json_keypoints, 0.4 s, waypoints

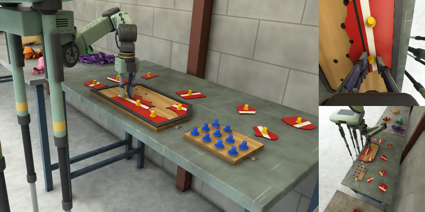R 359 -249 46, 0 0 -100, -96 26 0, 23. Base. Camera -447 -1044 446, 74 56 -37, 62 -78 6
{"arm": {"points": [359.4, -249.4, 166.1, 380.0, -254.6, 46.1, 338.2, -243.3, 46.2]}, "base": [0.0, 0.0, 0.000]}

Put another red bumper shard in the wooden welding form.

{"arm": {"points": [406.3, -226.0, 199.1, 432.3, -232.5, 79.0, 379.8, -218.7, 79.2]}, "base": [0.0, -0.1, 0.000]}
